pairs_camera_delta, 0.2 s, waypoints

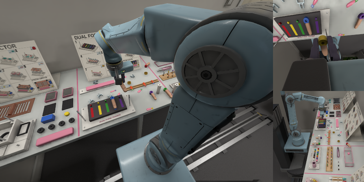R -89 -44 490, 1 66 75, 88 -35 31, 21. Base. Camera 502, 0 -66 -75

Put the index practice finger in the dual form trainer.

position x=-60 y=+13 z=-11 rotation rx=+0.0 ry=+1.7 rz=+1.9 grip=-10
